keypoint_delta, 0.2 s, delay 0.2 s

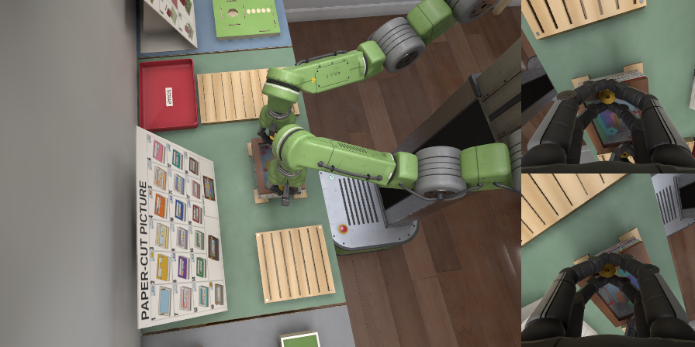R 82 863 431, 2 100 1, 94 -2 -33, 0, tips 18 -4 146, 18 6 146, -18 6 146, -18 -5 145. L 101 862 281, 0 100 -1, -99 1 13, 0, tips 19 4 146, 18 -7 146, -18 -5 146, -18 5 146. Base. Camera 941, 4 94 34, 100 -5 0

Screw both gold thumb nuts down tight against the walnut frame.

R501500501509499515487499482t500513493i500483491m500483491r500517491 L500500500507499518492499481t500490495i500518491m500519490r500480490 B500500500
